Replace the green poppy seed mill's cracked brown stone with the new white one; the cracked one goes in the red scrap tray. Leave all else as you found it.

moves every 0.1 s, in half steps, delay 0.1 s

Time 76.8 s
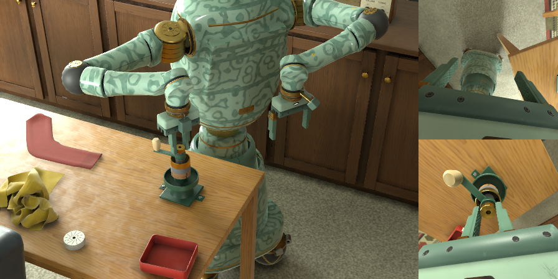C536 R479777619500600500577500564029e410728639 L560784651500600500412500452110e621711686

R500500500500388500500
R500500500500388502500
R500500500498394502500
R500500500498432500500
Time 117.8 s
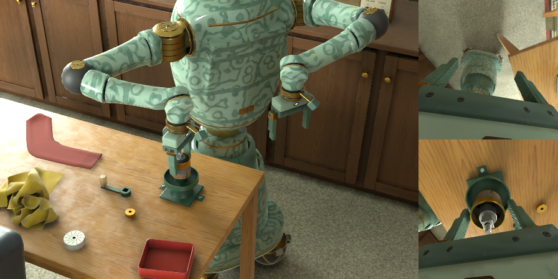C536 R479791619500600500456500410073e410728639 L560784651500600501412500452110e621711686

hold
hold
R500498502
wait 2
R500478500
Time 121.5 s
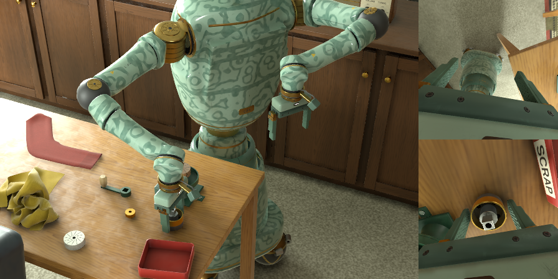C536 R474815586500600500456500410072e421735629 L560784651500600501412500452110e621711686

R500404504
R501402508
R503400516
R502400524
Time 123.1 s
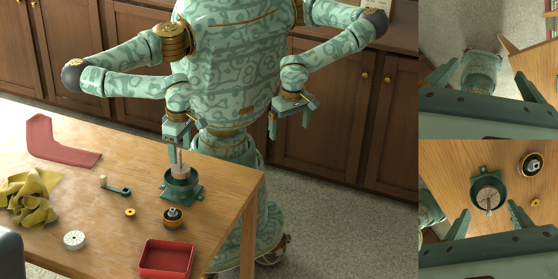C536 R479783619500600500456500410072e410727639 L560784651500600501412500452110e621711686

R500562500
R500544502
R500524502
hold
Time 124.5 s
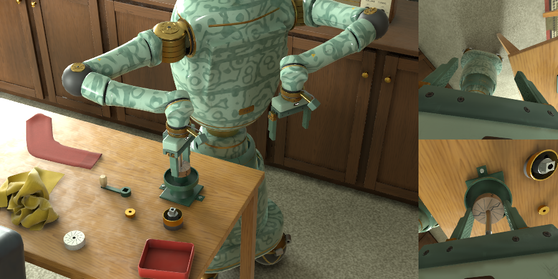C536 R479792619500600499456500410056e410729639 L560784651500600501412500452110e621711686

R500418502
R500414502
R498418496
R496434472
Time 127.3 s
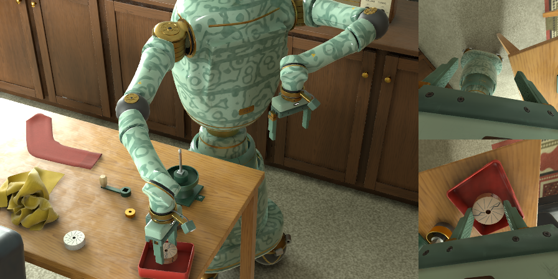C536 R472808547501600500456500410056e449739615 L560784651500600501412500452110e621711686

R500534502
hold
hold
R498498500
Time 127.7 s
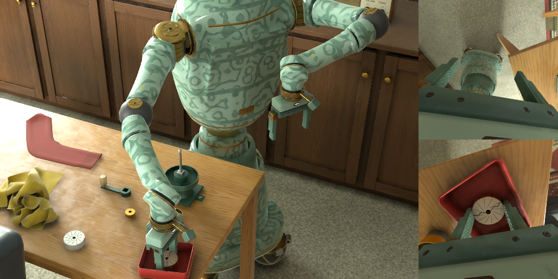C536 R472814547501600500456500410056e451743615 L560784651500600501412500452110e621711686

hold
hold
R500498502500500500512
hold
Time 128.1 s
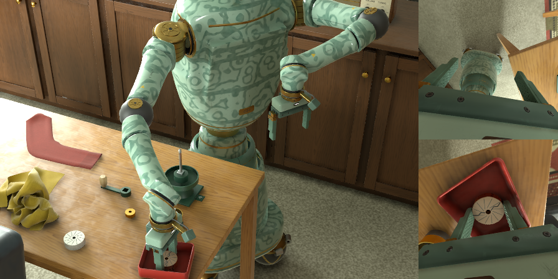C536 R472814547501600500456500410058e451743615 L560784651500600501412500452110e621711686

hold
hold
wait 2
R500464500
R496432502e476462500
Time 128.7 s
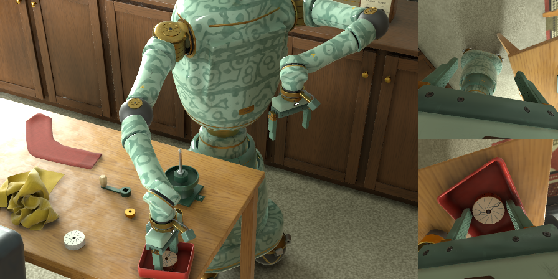C536 R472814547500600500456500410068e451743615 L560784651500600501412500452110e621711686

R473426510
R444440520500500500503
R418460526
R402474531
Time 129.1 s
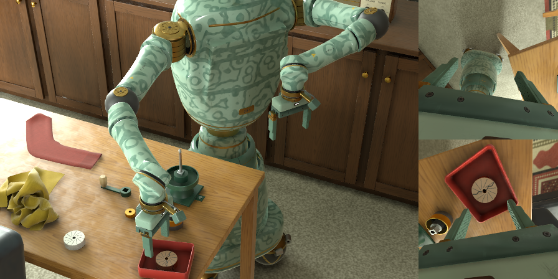C536 R464800549500600499456500410071e442735617 L560784651500600501412500452110e621711686

R393486534
R393494534502500500503
R393500534
R391506534
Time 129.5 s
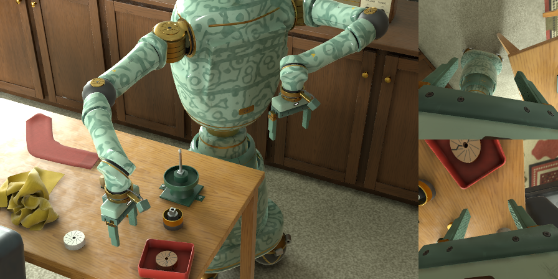C536 R442797556501600500456500410074e426733625 L560784651500600501412500452110e621711686

R391512534500502500500
R395518535
R399526533
R408536529
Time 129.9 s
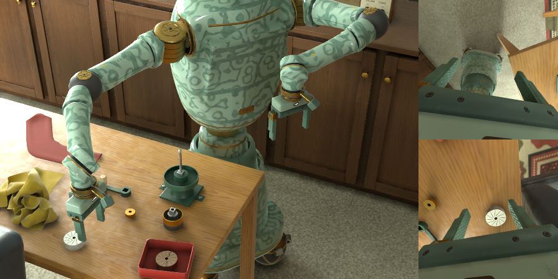C536 R419800563501600500455500411074e415732634 L560784651500600501412500452110e621711686

R432540521
R461538511500500502500
R484524505
hold
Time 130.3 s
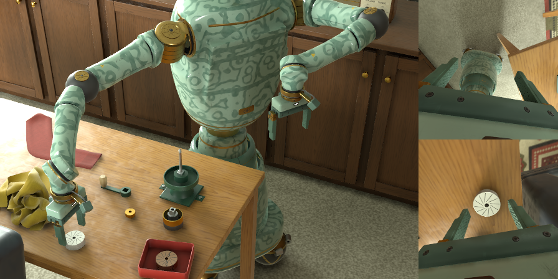C536 R407808567500600500455500411074e412734637 L560784651500600501412500452110e621711686

hold
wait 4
R502498500
hold
hold
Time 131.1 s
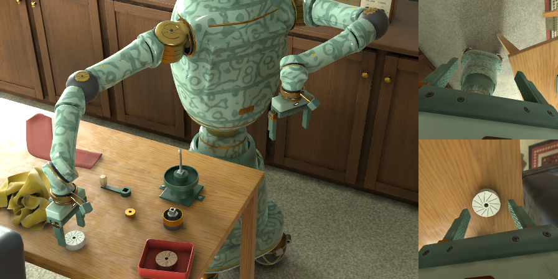C536 R407809567500600500455500411074e412734637 L560784651500600501412500452110e621711686

hold
R502522504500500500497
R504540504
R502532504
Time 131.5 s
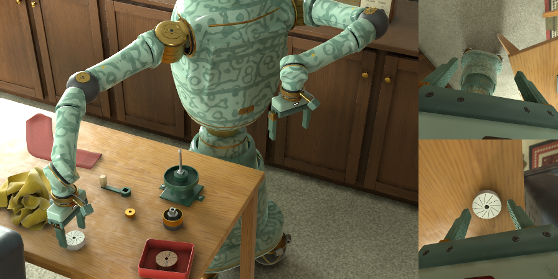C536 R407812567500600500455500411071e413734636 L560784651500600500412500452110e621711686

R500510502
hold
hold
hold
hold
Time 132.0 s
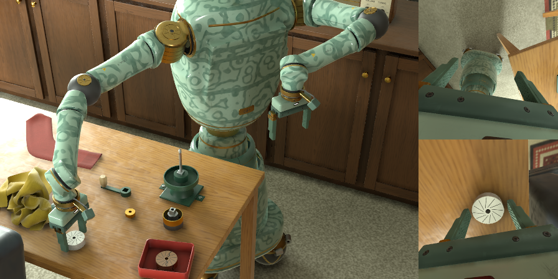C536 R407815568500600500455500411071e413736636 L560784651500600501412500452110e621711686

R500498500500500500473
hold
hold
hold
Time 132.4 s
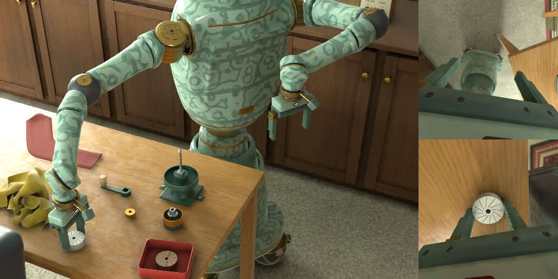C536 R407815567500600500455500411056e414736636 L560784651500600501412500452110e621711686

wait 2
R500486502
R502468502
R511438511500498500500
R525418520500496500500
R540412531500496500500
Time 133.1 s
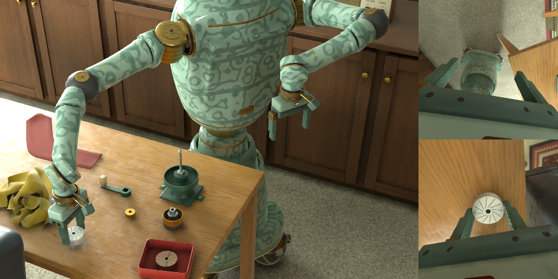C536 R409808568500600500455500411056e411733638 L560784651500600501412500452110e621711686

R553420542500496498500
R565428549502494498500
R570436553
R574444555502496500500
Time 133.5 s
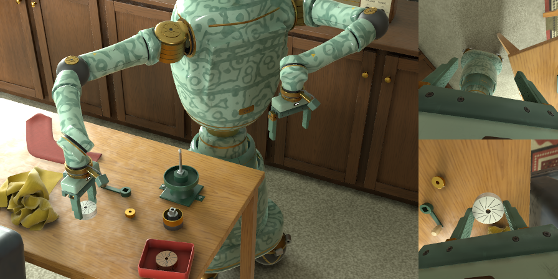C536 R419791576500600499458499409056e404727646 L560784651500600501412500452110e621711686

R578450558502494498500e484492525
R580454560500494498500e489496517
R580458560502496498500e493500512
R582460560502496500500
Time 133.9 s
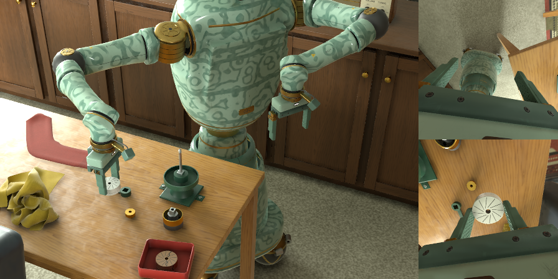C536 R435781587500600499462499408056e401725652 L560784651500600501412500452110e621711686

R584466562502494500500
R584468562
R584472564502496498500
R586476564502494498500
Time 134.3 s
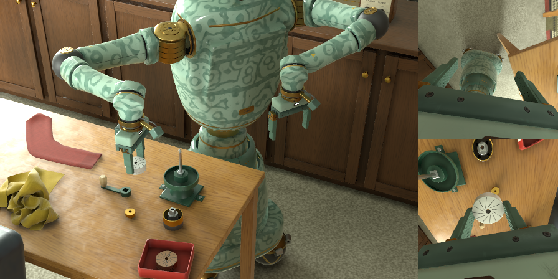C536 R452773600499600499465499407056e401724652 L560784651500600501412500452110e621711686

R588482564502494500500
R588490562502494500500
R582498560
R561510546500496498500
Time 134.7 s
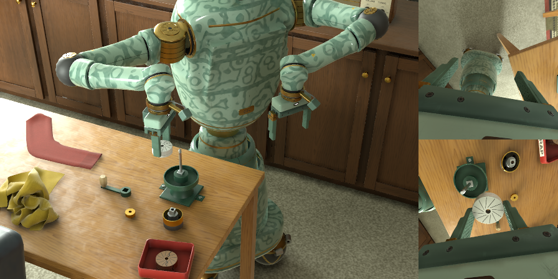C536 R470770613499600500468499405056e406726644 L560784651500600501412500452110e621711686

R540520531
R519516515
hold
hold
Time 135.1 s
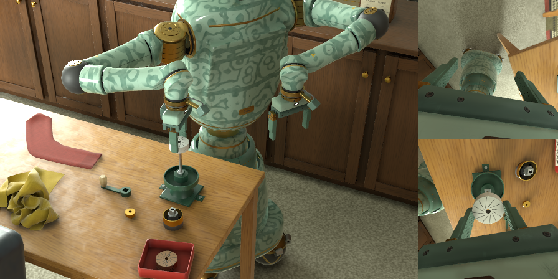C536 R479773619500600500470500405056e410728639 L560784651500600501412500452110e621711686

hold
R500500500
R500506500
R502510500
R500510500
